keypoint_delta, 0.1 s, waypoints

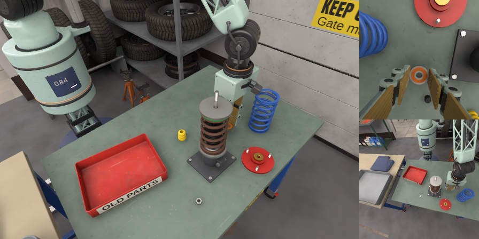R 154 608 570, -1 100 1, -76 0 -65, 39. Camera 665, -4 71 70, 100 6 0

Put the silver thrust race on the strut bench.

R498529500498499494508500505
